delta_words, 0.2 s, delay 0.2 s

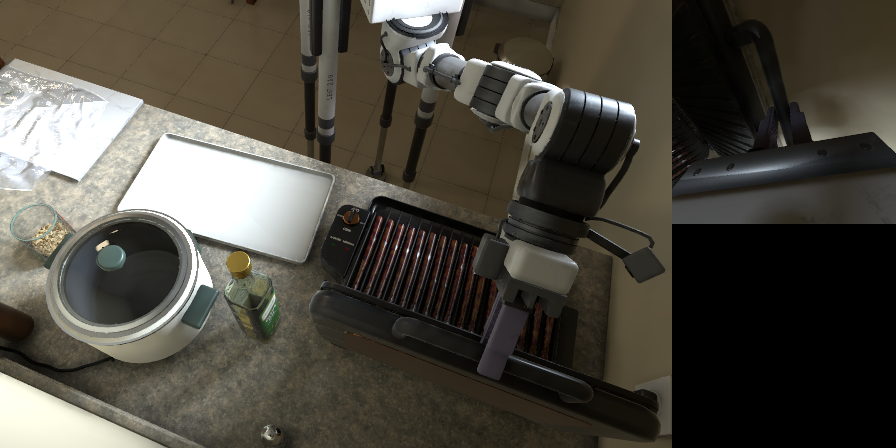R 164 442 103, -26 65 -71, -24 -76 -61, 18. Base. Camera 1756, 3 87 49, 100 -3 0

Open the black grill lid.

R right 1 down 1 near 5 tipnear 1 ccw 1 close 2 B500500500
